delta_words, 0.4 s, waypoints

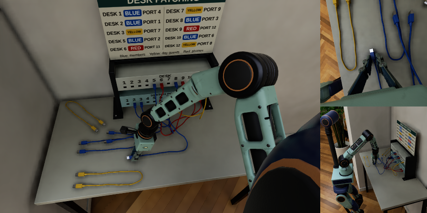R -102 797 379, -31 95 -6, -20 0 98, 16. Base. Camera 820, 1 77 64, 100 -2 0

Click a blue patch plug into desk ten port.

R down 2 away 2 tipaway 0 close 16 B499501500
